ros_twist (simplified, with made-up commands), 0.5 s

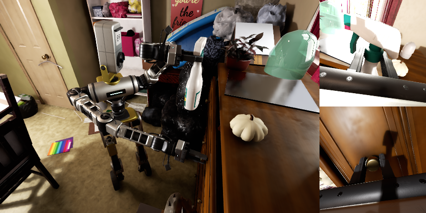R 686 232 60, 72 69 -7, -17 8 -98, 30. L 486 295 430, 53 85 -9, 85 -53 0, 36. Camera 969 -102 642, -73 34 -60, 43 90 -1

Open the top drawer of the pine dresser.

right_twist: {linear: {x: -0.023, y: -0.027, z: 0.003}, angular: {x: 0.00, y: 0.00, z: 0.00}}
right_gripper: {position: 0.000}
left_twist: {linear: {x: 0.000, y: 0.000, z: 0.000}, angular: {x: 0.00, y: 0.00, z: 0.00}}
left_gripper: {position: 0.000}
